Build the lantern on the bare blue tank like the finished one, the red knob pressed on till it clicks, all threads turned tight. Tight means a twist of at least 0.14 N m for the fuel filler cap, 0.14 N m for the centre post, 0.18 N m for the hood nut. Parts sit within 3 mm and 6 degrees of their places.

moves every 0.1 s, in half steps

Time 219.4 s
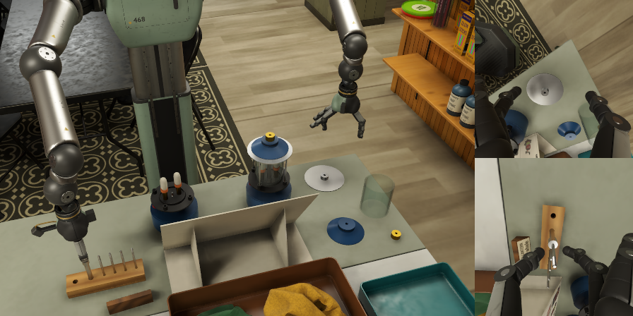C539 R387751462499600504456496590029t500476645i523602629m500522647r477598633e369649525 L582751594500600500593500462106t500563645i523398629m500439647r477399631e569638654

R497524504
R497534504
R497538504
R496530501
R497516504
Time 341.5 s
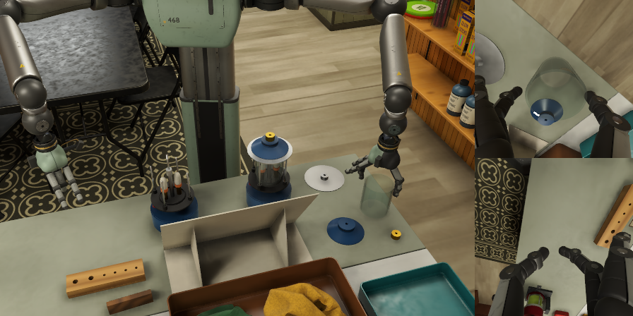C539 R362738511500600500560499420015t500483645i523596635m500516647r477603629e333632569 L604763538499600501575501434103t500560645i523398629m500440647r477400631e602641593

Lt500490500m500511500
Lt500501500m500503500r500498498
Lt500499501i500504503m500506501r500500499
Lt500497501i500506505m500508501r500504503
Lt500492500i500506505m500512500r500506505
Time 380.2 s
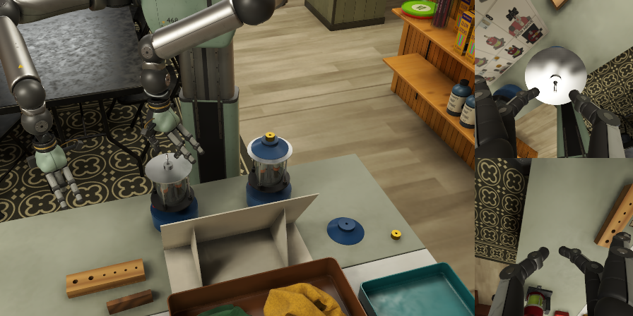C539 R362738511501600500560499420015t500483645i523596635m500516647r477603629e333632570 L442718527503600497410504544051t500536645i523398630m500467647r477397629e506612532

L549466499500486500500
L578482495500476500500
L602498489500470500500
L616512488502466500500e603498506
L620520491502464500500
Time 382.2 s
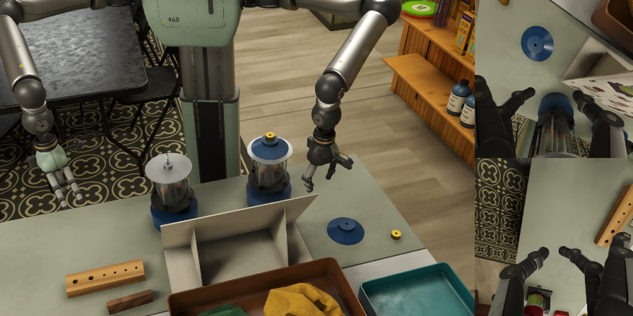C539 R362737511500600500560499420015t500483645i523596635m500516647r477603629e333632570 L555742515502600502426502433062t500541645i523398630m500461647r477397629e590632566

L567590492500478500500
L565600492500480502500
L562600494498480500500
L558590495498482500500
L545572497498486500500
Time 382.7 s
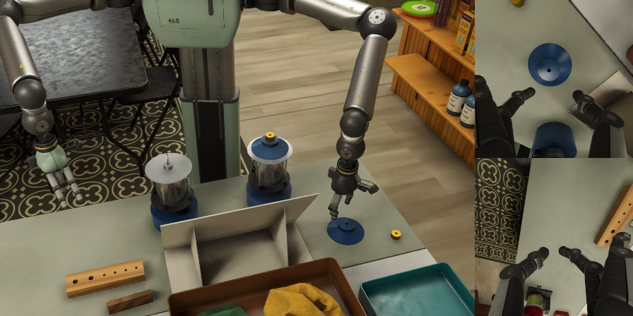C539 R362738511500600500560499420015t500483645i523596635m500516647r477603629e333632570 L571764513502600502438503421062t500541645i523398630m500461647r477397629e588645564

L529548499498490500500
L516528499498494500500
L508514500
L504508503
hold
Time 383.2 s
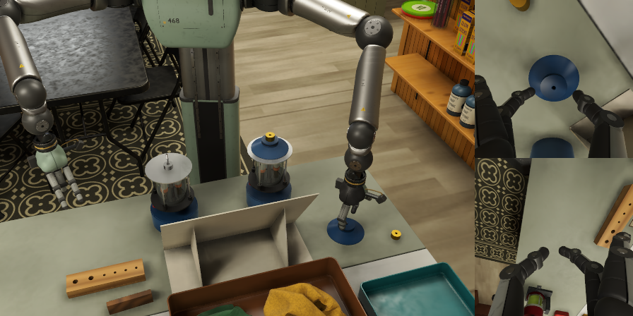C539 R362738511500600500560499420015t500483645i523596635m500516647r477603629e333632570 L578774513501600502444502417062t500541645i523398630m500461647r477397629e586649563

hold
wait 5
L496500501
hold
hold
hold
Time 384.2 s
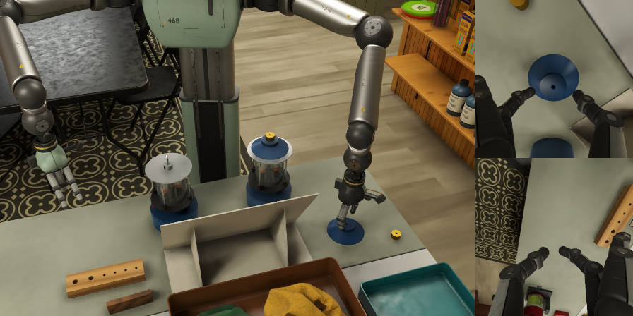C539 R362738511500600500560499420015t500483645i523596635m500516647r477603629e333632570 L577774513502600501444502417062t500541645i523398630m500461647r477397629e586649563

L499510504500498500500
L499518506
L499526506502498502500
L500530502
L498524502500500500500
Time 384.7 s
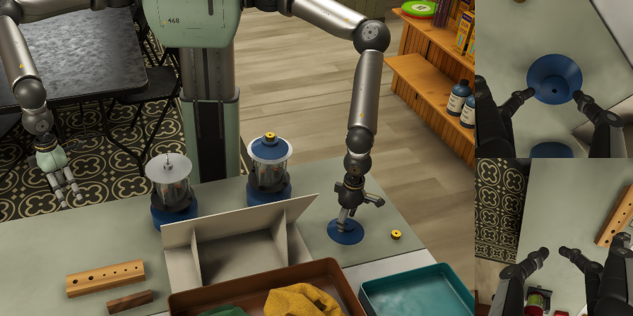C539 R362738511500600500560499420015t500483645i523596635m500516647r477603629e333632570 L577778513501600502445502417062t500541645i523398630m500461647r477397629e584652562

L500514502
L500506502
hold
Lt500498500m500502500
Lt500495500m500505500
Lt500491500m500509500
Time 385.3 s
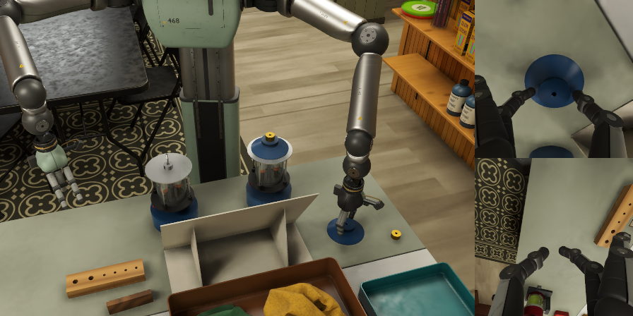C539 R362738511500600500560499420015t500483645i523596635m500516647r477603629e333632570 L577781513501600502445502417059t500539645i523398630m500463647r477397629e584653561

Lt500495500m500505500
Lt500495500m500505500
Lm500501500
Lt500496499m500506499r500501501
Lt500493498i500503503m500511497r500505504
Lt500491498i500507506m500515497r500506505
Li500508506r500506505
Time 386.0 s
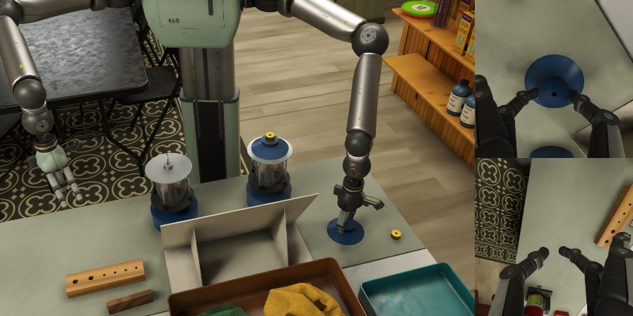C539 R362738511500600500560499420015t500483645i523596635m500516647r477603629e333632570 L577781513501600502445502417046t500533645i523400632m500469646r477401632e584653561

Lt500491498i500507506m500514497r500506505
Li500506505r500506505
Li500507504r500507505
L500498502r500507505
L500486502i500503502r500504503
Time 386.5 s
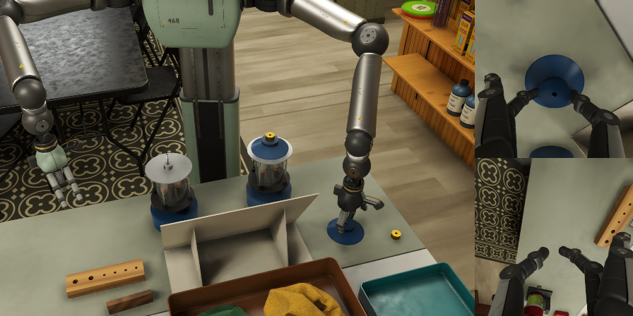C539 R362738511500600500560499420015t500483645i523596635m500516647r477603629e333632570 L577781513501600502445502417045t500533645i523411640m500470647r477409638e584653561

L498468502r500504502
L491440504500504500500r500501501
L482416511500506500500
L466398518500510500500r500502501e529442530
L453390523500516500500r500501500
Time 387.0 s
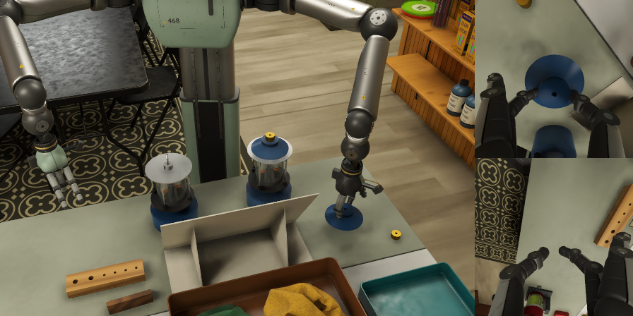C539 R362738511500600500560500420015t500483645i523596635m500516647r477603629e333632570 L573763515501600502441502419045t500533645i523414642m500470647r477412641e590643567

L444388524500518500500
L442392525500518498500r500502501
L438392525500520498500r500504502
L436396524502520500500
L432398526502522500500e498462498
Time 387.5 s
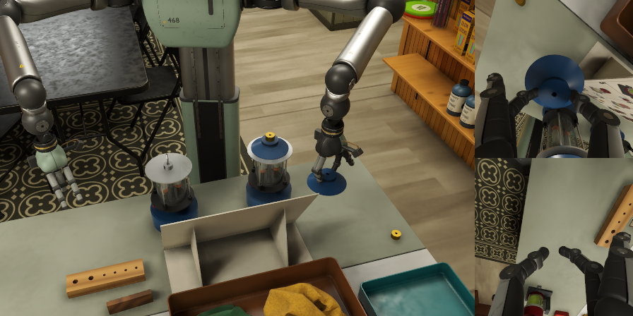C539 R362738511500600500560500420015t500483645i523596635m500516647r477603629e333632570 L557733521501600501428502431045t500533645i523413642m500470647r477417643e595633574

L430400525502522500500r500503502e489450486
L424406524500524500500e480440476
L418414525502526498500e472428466
L407430527502528498500r500501500e460424456
L397446525502532500500r500499499e447432447
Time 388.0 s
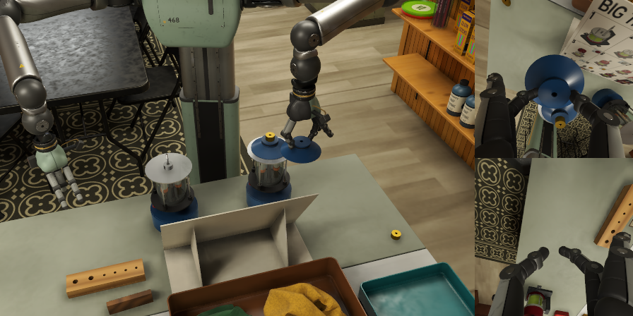C539 R362738511500600500560500420015t500483645i523596635m500516647r477603629e333632570 L535709527502600501414502450045t500533645i523413642m500470647r477420645e589617568

L388464523502534500500e433438436
L386478521502534500500r500501500e419438433
L382486518500536500500e409442434
L381492514500536500500
L380494509502536502500r500502501
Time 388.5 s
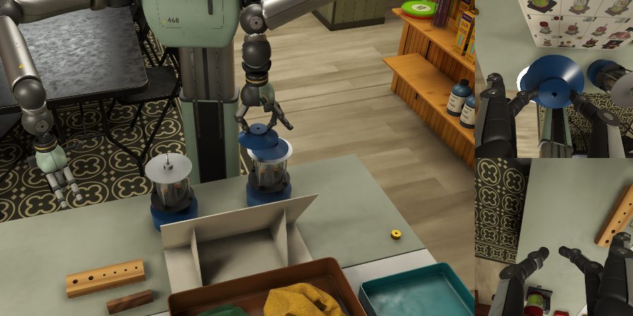C539 R362738511500600500560500420015t500483645i523596635m500516647r477603629e333632570 L504702531503600500402503480045t500533645i523413642m500470647r477421645e567603551

L381496506502538502500
L384498502500538502500e389480452
L384498500500536502500e385482462
L383498496500534502500e386488470
L383500492500534500500
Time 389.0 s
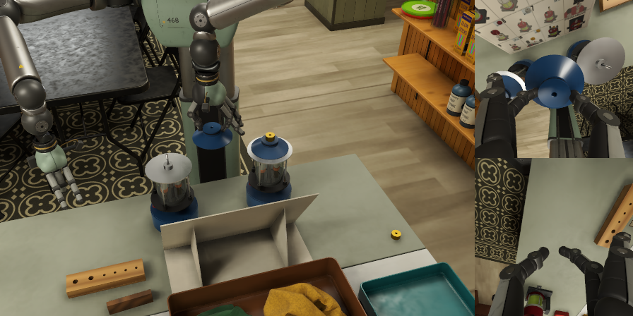C539 R362738511500600500560499420015t500483645i523596635m500516647r477603629e333632570 L472701531502600500401502514045t500533645i523413642m500470647r477422645e537599538

L384506488500536500500
L389512485500534502500
L407522484498528502500
L429532486498522502500
L461534492500514502500
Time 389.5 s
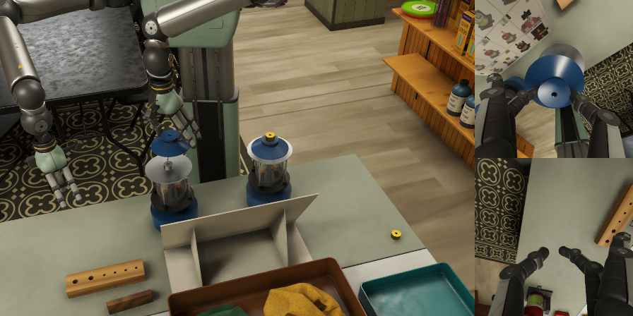C539 R361738511501600500560499420015t500483645i523596635m500516647r477603629e333632570 L444706526503600499409503542045t500533645i523413642m500470647r477422645e509602535

L486532499e479528492
L500522502
L504514501
hold
hold
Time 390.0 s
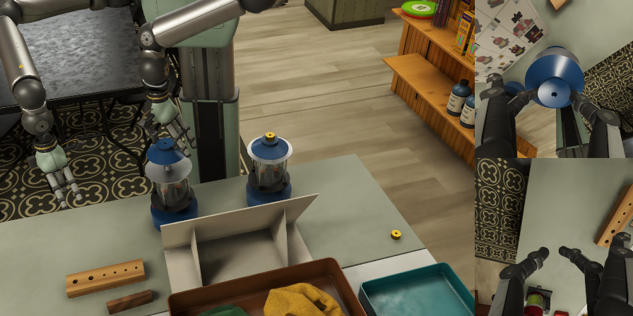C539 R362738511501600500560499420015t500483645i523596635m500516647r477603629e333632570 L442711526502600499410502544045t500533645i523413642m500470647r477422645e506607534

hold
hold
hold
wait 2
L504502503
L506502503
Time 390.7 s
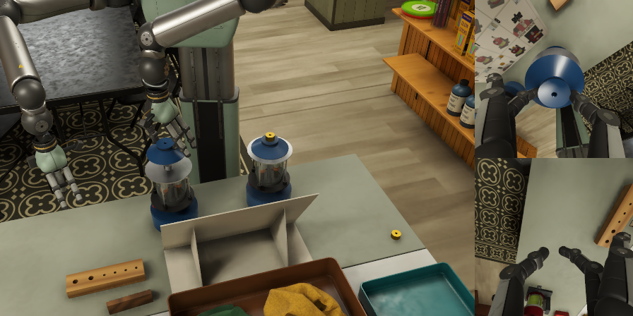C539 R362738511501600500560499420015t500483645i523596635m500516647r477603629e333632570 L442711526502600499410502544045t500533645i523413642m500470647r477422645e506607534

hold
hold
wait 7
L501502504
L501506506500500502500
L501508506
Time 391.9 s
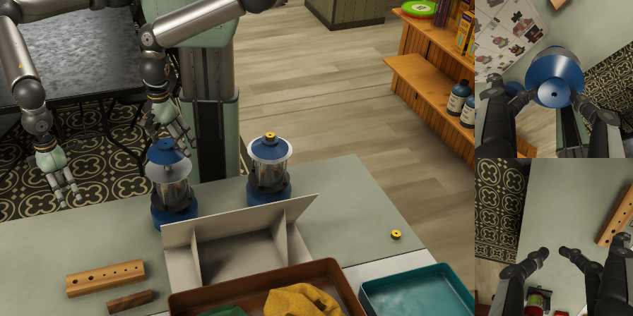C539 R362738511501600500560499420015t500483645i523596635m500516647r477603629e333632570 L442712526501600499410502544045t500533645i523413641m500470647r477422645e507607533

L501510504
L501510504
L501510504
L501510504498500502500
L502512502
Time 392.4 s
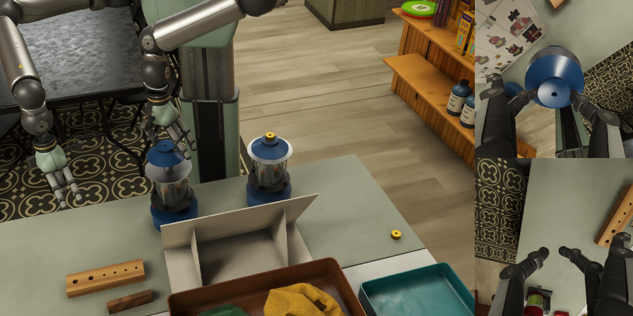C539 R362738511501600500560499420015t500483645i523596635m500516647r477603629e333632570 L441714527501600499410501544045t500533645i523413641m500470647r477422645e506609533

L504510501
L504510503
L502508502
L502506502
hold
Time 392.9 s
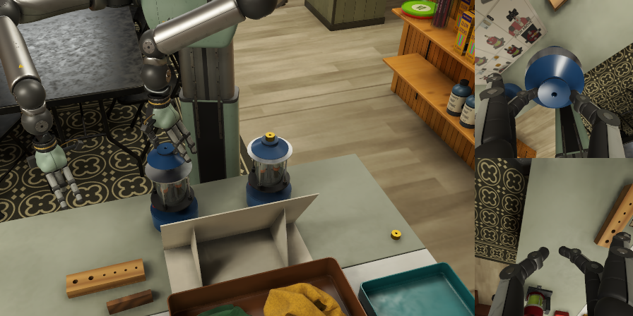C539 R362738511501600500560499420015t500483645i523596635m500516647r477603629e333632570 L441716527501600498410501544045t500533645i523413641m500470647r477422645e506610533

hold
hold
L504512503
L504522503
L502532502
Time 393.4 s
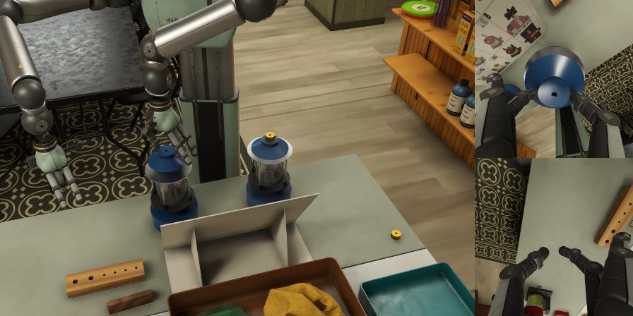C539 R362738511501600500560499420015t500483645i523596635m500516647r477603629e333632570 L442720527501600498410501544045t500533645i523413641m500470647r477422645e506612532

L502536500
L502530502
L502516502
L502506502
hold
